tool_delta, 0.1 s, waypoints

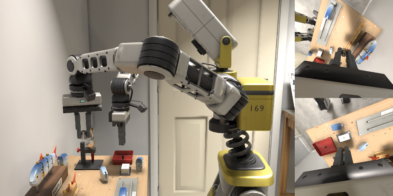R -99 379 1086, 0 100 0, -10 0 -99, 7. L -196 283 883, 0 100 0, -97 0 -25, 17. Base. Camera 1360, 0 19 98, 100 1 0

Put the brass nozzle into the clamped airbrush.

R470490437500500500493 L499500500500501499483 B500500500
